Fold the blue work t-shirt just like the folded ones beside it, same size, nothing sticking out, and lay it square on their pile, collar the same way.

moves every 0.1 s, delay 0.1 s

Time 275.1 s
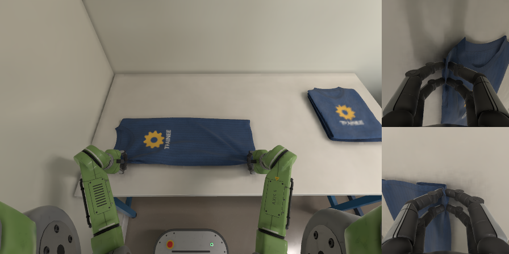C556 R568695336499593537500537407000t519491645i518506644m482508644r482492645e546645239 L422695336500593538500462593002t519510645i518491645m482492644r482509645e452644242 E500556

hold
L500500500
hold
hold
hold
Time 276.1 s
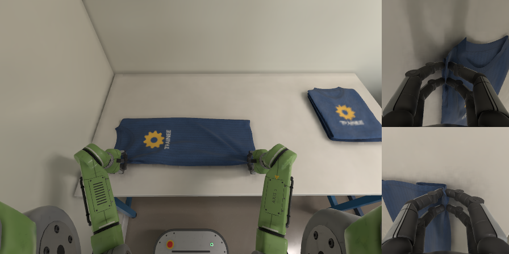C556 R568694335499594534500534406000t519491645i518507644m482508645r482491645e547645241 L422695336500594534500466594003t519510645i518491645m482492644r482509645e452644244 E500556

R500499496495500500500t500489502i500514503m500512502r500489502 L500499496495500500500t500509502i500489502m500488503r500511502
R500499496495500500500t500494501i500509502m500508502r500492502 L500499497495500500500t500507501i500492502m500491502r500508502
R500499496495500500500t500493500i500508500m500508500r500493500 L500499497495500500500t500506500i500493500m500493500r500507500
R500499497495500500500t500498500i500502500m500502500r500498500 L500499497495500500500t500501500i500498500m500498500r500502500
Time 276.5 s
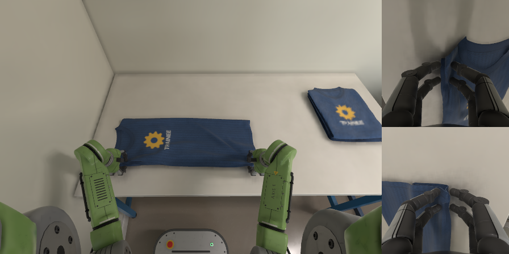C556 R568694334499596528500528404019t519482647i518517647m482517647r482483647e548645243 L422695334500596528500472596020t519518647i518482647m482482647r482518647e451643246 E500556

R500499497495500500500t500495500i500504500m500504500r500496500 L500499497495500500500t500503500i500496500m500496500r500504500
R500499497495500500500t500498500 L500499497495500500500i500498500m500498500
R500499497495500500500t500496500i500505500m500505500r500495500 L500499496495500500500t500505500i500495500m500495500r500505500
R500500496495500500500t500498500i500503500m500503500r500498500 L500499496495500500500t500501500i500498500m500498500r500502500
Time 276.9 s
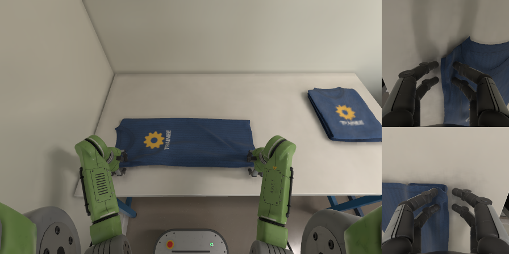C556 R568694332499598520500520402028t519478647i518522647m482522647r482478647e549644247 L422695333500598520500480598028t519522647i518478647m482478647r482522647e449642249 E500556

R500499496495499500500t500496500i500505500m500505500r500496500 L500499497495500500500t500504500i500495500m500495500r500504500
R500499497495500500500t500498500i500502500m500502500r500498500 L500499497495500500500t500502500i500498500m500498500r500502500
R500499497495500500500t500495500i500504500m500504500r500495500 L500499497496500500500t500505500i500495500m500495500r500505500
R500499497496500500500i500503500m500503500 L501499497496500500500
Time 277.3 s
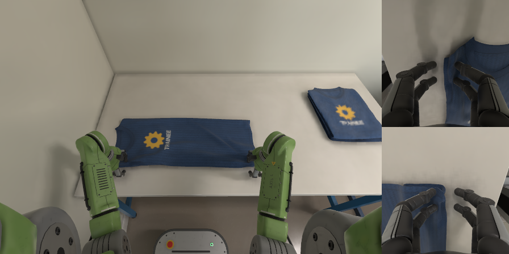C556 R568694331499599513500513401036t519474647i518526647m482526647r482475647e549644249 L422694332500599513500487599035t519526647i518474647m482474647r482526647e449642252 E500556

hold
R500499498499500500500 L500499498499500500500
hold
hold
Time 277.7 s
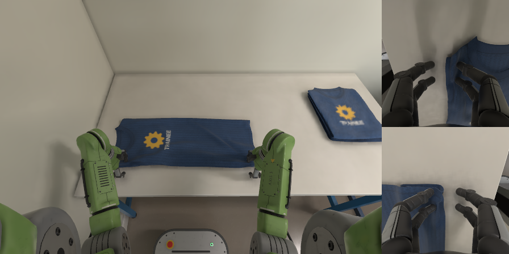C556 R568694330500600509500509400042t519471647i518529647m482529647r482471647e550643251 L422694331500600509500491600042t519529647i518471647m482471647r482529647e448641253 E500556

hold
R500498499 L500497500
R500495499t500499500i500501500m500502500r500499500 L500494499t500501500i500499500m500499500r500501500
R500489499499500500500 L500489499499500500500
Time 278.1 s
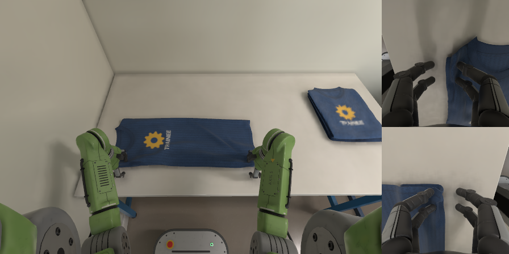C556 R568693330500600509500509400042t519471647i518529647m482529647r482471647e550643251 L422693331500600509500491600042t519529647i518471647m482471647r482529647e448641253 E500556

R500483500t500498500i500503500m500503500r500498500 L500484499t500502500i500498500m500498500r500502500
R500479500499500500500 L500479499499500500500i500498500
R500476499t500498500m500502500r500498500 L500476499r500502500
R500475499t500498500i500502500m500502500r500497500 L501475500t500502500i500498500m500498500r500503500
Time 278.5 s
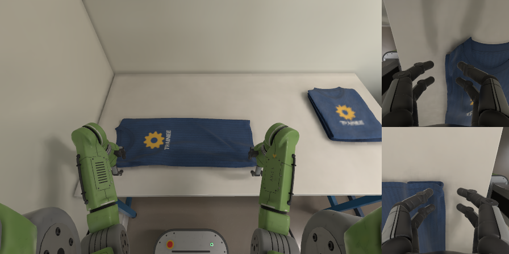C556 R568684330500600508500508400047t519468647i518531647m482532647r482469647e550640253 L422684331500600508500492600046t519531647i518469647m482469647r482531647e448638255 E500556

R499475500t500498500i500502500m500502500 L502475500i500498500r500502500
R496476500t500498500i500503500m500502500r500497500 L504476499t500503500i500497500m500497500r500503500
R494476500t500498500m500502500 L506476500i500498500r500502500
R493476501t500497500i500503500m500503500r500497500 L508476501t500503500i500497500m500496500r500503500
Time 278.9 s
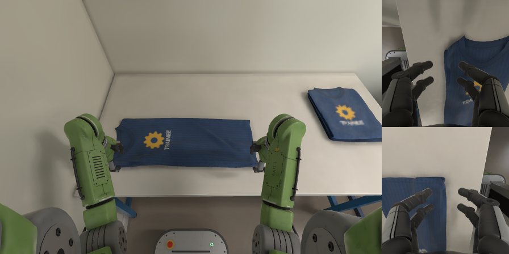C556 R567675330500600508500508400051t519466647i518534647m482533647r482466647e550638254 L424675331500600508500492600050t519533647i518467647m482467647r482533647e447636256 E500556

R491476501501500500500 L510476501500500500500m500498500
R489477501t500497500i500503500m500503500r500497500e499485501 L512476502501500500500t500503500i500496500m500497500r500503500e500495502
R488477502501500500500 L513478501i500498500
R488480501t500498500i500503500m500503500r500497500 L511480501501500500500t500503500i500497500m500497500r500503500
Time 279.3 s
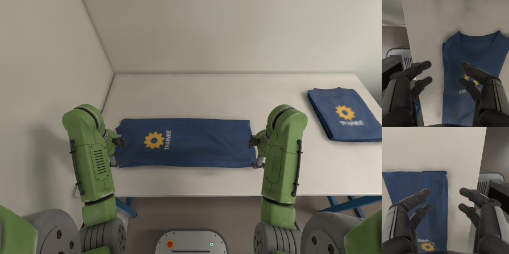C556 R563666331500600509500509400057t519463647i518536647m482536647r482464647e550633256 L428666332500600509500491600056t519536647i518464647m482464647r482536647e447633257 E500556

R490484500501500501500 L510484501
R493489501 L507489501501501500500
R495493500501500500500 L504493500
hold
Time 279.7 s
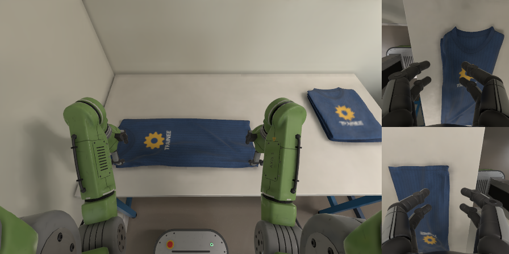C556 R559659332500599511500511401061t519462647i518538647m482538647r482462647e550629256 L432659333499599511501489599061t519539647i518462647m482462647r482538647e448630258 E500556

L501499499
hold
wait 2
B500495505
B501487514
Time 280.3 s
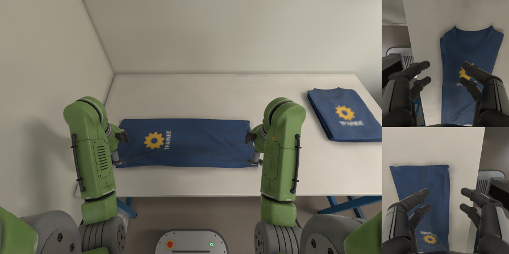C556 R558659332500599511500511401061t519462647i518538647m482539647r482461647e550629256 L432659333500599511501489599061t519539647i518462647m482462647r482538647e448629258 E500556

B503477523
B505468532
B507460540
B509454548
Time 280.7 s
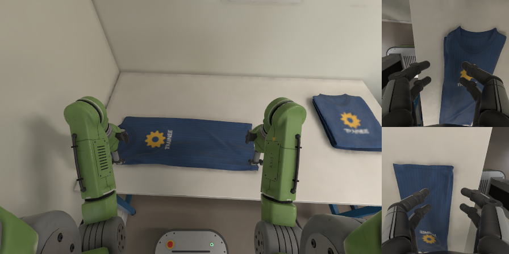C556 R560659332500599511500511401061t519462647i518538647m482539647r482461647e552629257 L434659333500599511501489599061t519539647i518462647m482462647r482538647e450629259 E500556

B510448554
B510443559
B511440562
B512438564
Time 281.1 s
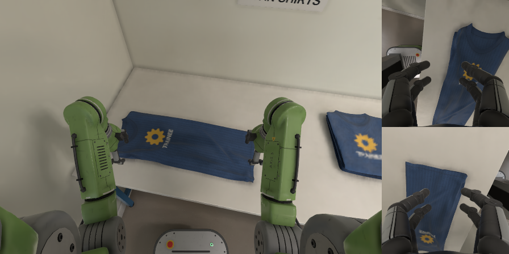C556 R559659332500599511500511401061t519462647i518538647m482539647r482461647e550629256 L432659333500599511501489599061t519539647i518462647m482462647r482538647e448629258 E500556

B512439564
B512439563
B511442560
B510446556
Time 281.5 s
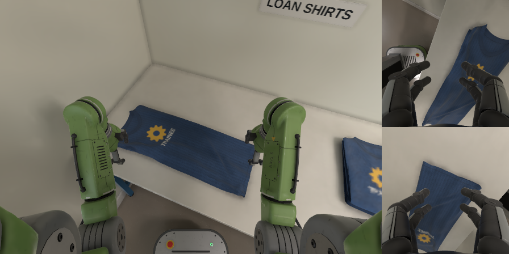C556 R558659333500599511500511401061t519462647i518538647m482539647r482461647e549629257 L432659333500599511501489599061t519539647i518462647m482462647r482538647e447630259 E500556

B509451551
B508457544
B506465536
B504473528
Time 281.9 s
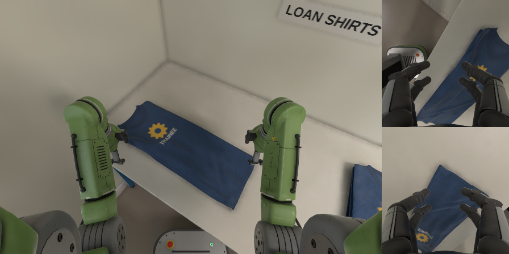C556 R558659332499599511500511401061t519462647i518538647m482539647r482461647e550629257 L432659333499599511501489599061t519539647i518462647m482462647r482538647e448629258 E500556

B502482519
B501491509
hold
hold
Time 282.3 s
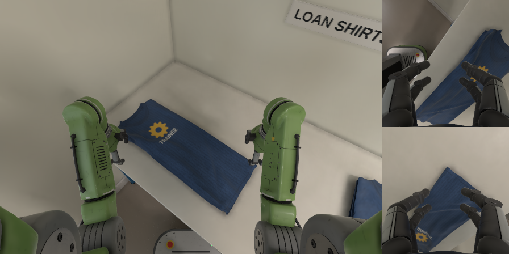C556 R558659332499599511500511401061t519462647i518538647m482539647r482461647e548629256 L431659333499599511501489599061t519539647i518462647m482462647r482538647e446629258 E500556

hold
hold
hold
R499500501500499500500 L504499499500499500500
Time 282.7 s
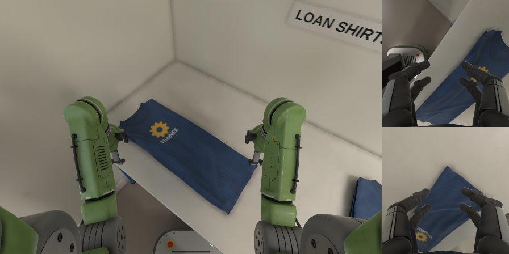C556 R559659332500599511500511401061t519462647i518538647m482539647r482461647e550629256 L433659333500599511501489599061t519539647i518462647m482462647r482538647e448629258 E500556

R495500504500498500500 L505499498500498500500
R489499508500496501500e500495508 L508500498500496499500
R484499512499495501500 L511500498500495499500
R479500517499493501500 L516501498500493499500
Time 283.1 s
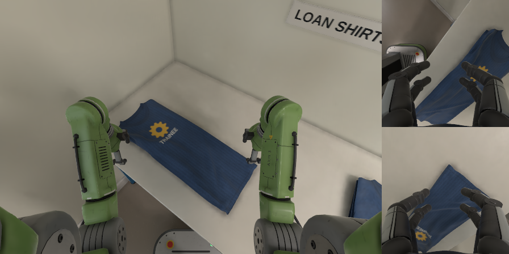C556 R555660335499599510504510401061t519462647i518538647m482539647r482461647e550628260 L435660333500599510496490599061t519539647i518462647m482462647r482538647e448630257 E500556

R475502520500491501500 L521502497500491499500
R471503523500489502500 L525503498499489498500
R468504525499488502500e494492525 L527504498499488498500
R467504526499487502500 L528505498500488498500
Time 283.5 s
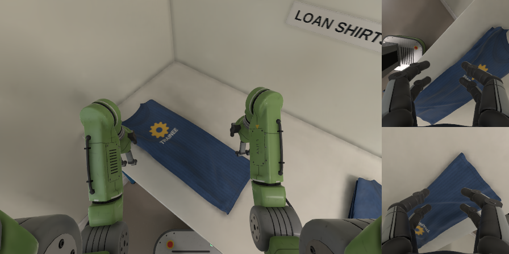C556 R545661343496600508516509402061t519462647i518538647m482539647r482461647e549628267 L443661332500600510484490598061t519539647i518462647m482462647r482538647e449632256 E500556

R468505525500487502500 L527506499500488498500
R469507524500487502500 L526507501499488498500
R471508523500488501500 L525508502499488497500
R473509521500488501500 L524509502500488498500
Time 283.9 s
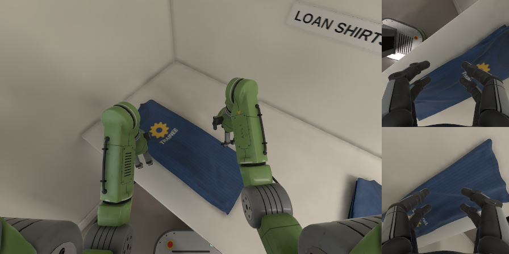C556 R529665356493600504537506407061t519462647i518539647m482539647r482461647e544625282 L457665332500600509463492593061t519539647i518462647m482462647r482538647e451636258 E500556

R475510519500488501500 L523510503500489498500
R477510518500488501500 L522510504500489498500
R478510516501489501500 L520511505500489498500
R480511515501489501500 L519511507500489498500
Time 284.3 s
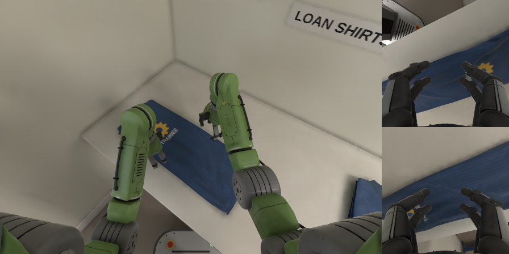C556 R518669364492600501553505415061t519462647i518539647m482539647r482461647e539623291 L467669334501600509447493585061t519539647i518462647m482462647r482538647e453641260 E500556

R482512513500489501500 L517511508499489498500
R484512511500489501500 L516512509499489498500
R485513508500490500500 L515513510500490499500
R485516505501490500500 L515515510500490499500
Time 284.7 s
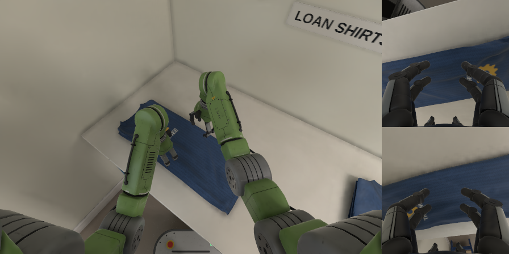C556 R511674370491600499565505424061t519462647i518539647m482539647r482461647e536622296 L473674337502600508435495576061t519539647i518462647m482462647r482538647e455643264 E500556

R485518503501490500500 L514517510500491499500
R487517501500492500500 L512517509500492499500
R489515499500493500500 L510515508501493499500
R492513498501494500500 L508512507501494500500
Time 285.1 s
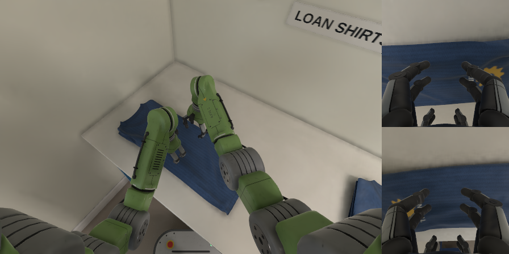C556 R504683372492600496576503435061t519462647i518539647m482539647r482461647e532621300 L480683343502600507424497565061t519539647i518462647m482462647r482538647e457646269 E500556

R494510497501496500500 L506510505500496500500
R496506498501497500500 L504507503500497499500
R498503498 L502503502
R500501499
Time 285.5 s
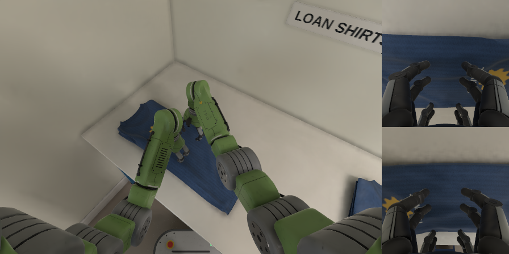C556 R502687371493600497580504440061t519462647i518539647m482539647r482461647e531622300 L482687345501600507420497560061t519539647i518462647m482462647r482538647e458646270 E500556

R500500499500500500500
hold
hold
R501502499 L500502499
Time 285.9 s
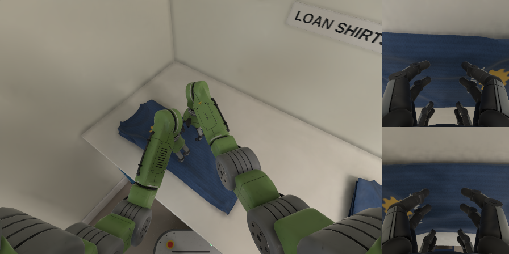C556 R501687371493600497580504440061t519462647i518539647m482539647r482461647e531622300 L482687345502600507420497560061t519539647i518462647m482462647r482538647e458646270 E500556

R501505499 L500505499
R500508499 L500509499
R500511499 L500512499
R500513499500500499500 L500514499
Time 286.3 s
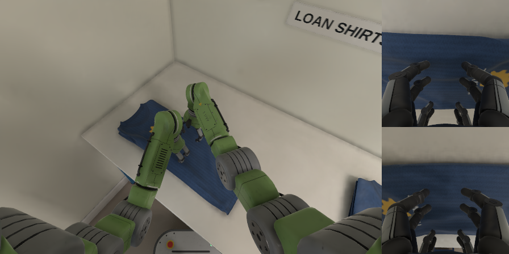C556 R501690371493600497580504440061t519462647i518539647m482539647r482461647e531623300 L482690345502600507420497560061t519539647i518462647m482462647r482538647e457646269 E500556

R501514499 L500513499500500499500
R500514499499500500500 L500513499
R500513498 L500513499
R500509499 L501510499
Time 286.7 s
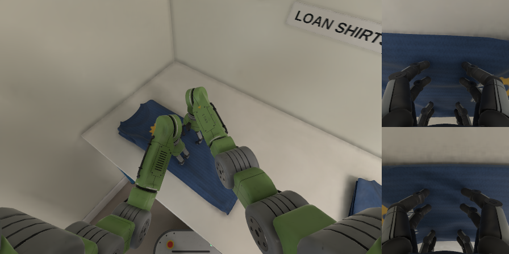C556 R501696371494600495580502440061t519462647i518539647m482539647r482461647e530623301 L482696345502600507420498560061t519539647i518462647m482462647r482538647e457647269 E500556

R500506498 L500506499500500500500
R500504498t500499500 L500504498
R501504499500500500500
L500504499
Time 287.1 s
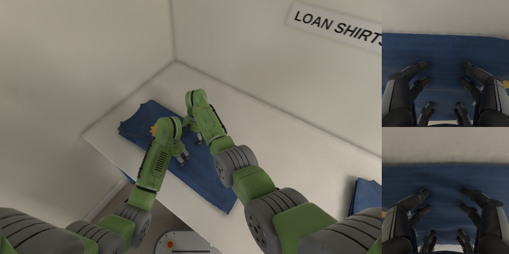C556 R501698372494600496580502440061t519462647i518539646m482539647r482461647e530623303 L482698346503600507420498560060t519539647i518462646m482462647r482539647e457647269 E500556

Rt500502500i500498501m500498500r500502500 Lt500497500i500501501m500502500r500498500
R500504498t500507499i500490499m500490498r500510498 Lt500493499i500510500m500510499r500490499
Rt500514498i500479497m500479496r500521496 L500504499500500500500t500486497i500520497m500520496r500480496
Rt500518496i500473494m500474494r500526494 Lt500482496i500525494m500525494r500476494
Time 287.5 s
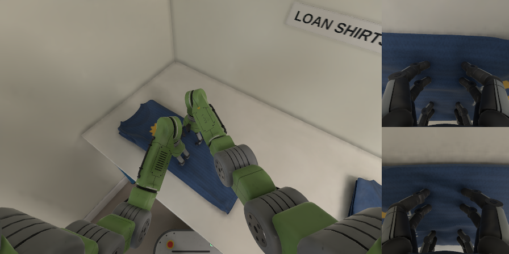C556 R502698372495600496580501440058t519463646i518537646m482536646r482464647e530623303 L482698346503600507420498560057t519537647i518463646m482464647r482536647e457647270 E500556

Rt500513498i500483497m500484497r500515497 L499503498t500488498i500516497m500515497r500485497
Ri500493500m500494500r500506500 Li500506500m500505500r500495500
Rt500503501i500501502m500501502r500499502 Lt500498501i500500502m500499502r500501502
Rt500501501i500502502m500503502r500498502 Lt500499502i500498502m500497502r500503502
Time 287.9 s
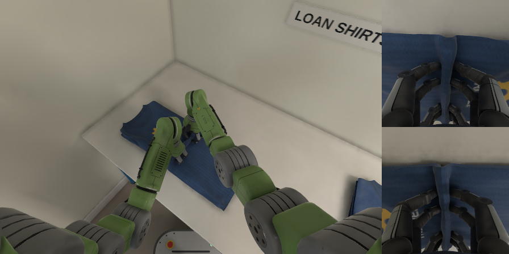C556 R501699371494600496580502440020t519479644i518515642m482515642r482485643e530623302 L482699346503600507420498560021t519522644i518484643m482484643r482516643e457647269 E500556

Rt500500502i500503502m500503502r500497502 Lt500500502i500497502
Rt500497502i500506502m500506502r500494502 Lt500503501i500494502m500494501r500505501
Rt500491502i500512503m500512502r500488502 Lt500508501i500488502m500489502r500511502
R501502498t500487501i500516502m500515501r500485501 Lt500511501i500485502m500486502r500514502
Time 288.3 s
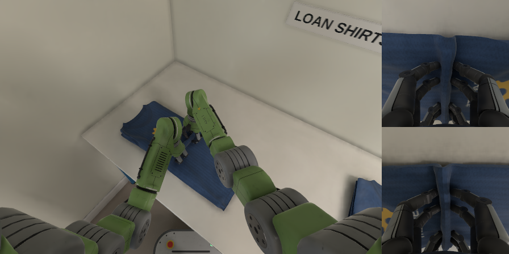C556 R501699372494600496580502440023t519479645i518519644m482519645r482480645e530623302 L482698346502600507420498560025t518522645i518481645m482480645r482520645e457647269 E500556

Rt500487501i500515502m500514501r500488501 Lt500511501i500485501m500488501r500512501
Rt500490501i500514502m500511501 Lt500510501i500487501m500491500
Rt500493501i500512502m500508501 Lt500507501i500488501m500493500
Ri500510501 Lt500506501i500490502
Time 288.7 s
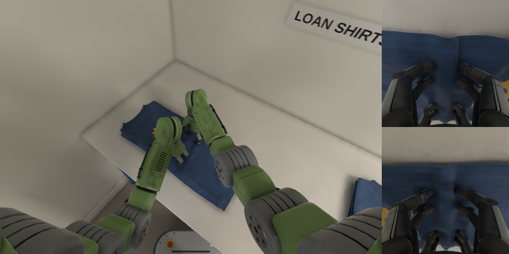C556 R501698372494600496580502440049t519466646i518531646m482534646r482468647e530623302 L482698346503600507420498560048t518533646i518469645m482467646r482533646e457647269 E500556

Rt500501500i500503501m500499500r500501500 Lt500500501i500497502m500501500r500498500
Rt500506499i500493500m500492499r500508499 Lt500495500i500507500m500508499r500492499
Rt500516496i500477495m500477495r500522494 Lt500484496i500522495m500524494r500478494
Rt500525492i500465488m500465488r500534487 Lt500474492i500536487m500536487r500466487
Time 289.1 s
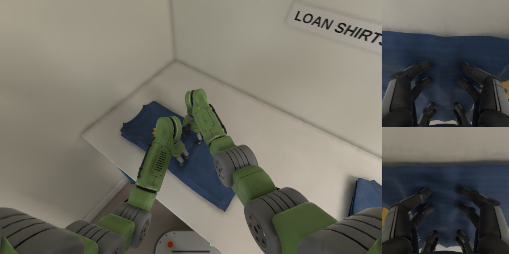C556 R501698372495600496580502440047t519468646i518531646m482532646r482471646e530623303 L482698346503600507420498560047t518532646i518469646m482469646r482529646e457647269 E500556

Rt500522493i500470489m500471489r500528489 Li500529490m500529490r500472490
Rt500510498i500488497m500488497r500511497 Lt500490499i500512498m500511498r500489498
Rt500502502i500499502m500497501r500502502 Lt500498502i500500503m500502502r500497502
Rt500500503i500501503m500500502r500499503 Lt500500502i500498503m500499502r500499502
